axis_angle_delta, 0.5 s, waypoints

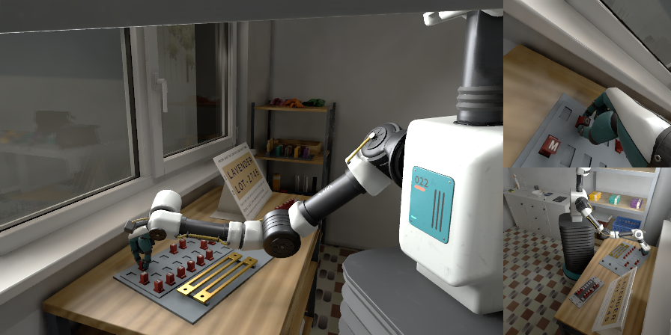R 597 -491 34, 0 0 -100, 66 -75 -1, 5, tips 15 31 125, 16 58 126, 6 44 71, -10 40 63, -21 40 57. Base. Camera 492 400 544, -24 -94 -25, -97 24 2

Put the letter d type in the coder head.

position: -0.5 -0.5 3.9; rotation: 0.08 0.04 1.00 0.8; gripper: 0.0; thumb: 0.1 0.4 -0.1; index: 0.1 -0.5 -0.1; middle: 0.0 0.0 -0.1; ring: 0.0 0.0 -0.1; little: 0.0 0.0 0.0
base: 0.0 0.0 0.0
